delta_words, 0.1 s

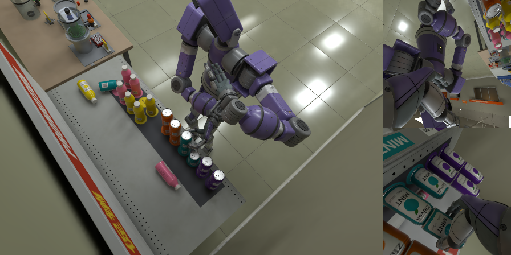R 58 1062 433, -98 -1 -21, 21 -2 -98, 59, tips 15 9 125, 21 83 126, 4 84 126, -12 83 121. L 117 708 591, -51 -35 79, -31 -78 -54, 77, tips 15 -1 125, 21 -92 125, 4 -93 126, -12 -93 122. Base. Camera 1214, 6 90 42, 100 -7 0

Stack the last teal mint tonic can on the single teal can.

R right 0 tipaway 0 open 11t500495500i500505500m500506500r500507500 L right 0 tipaway 0t500500500i500500500m500500500r500500500 B500500500
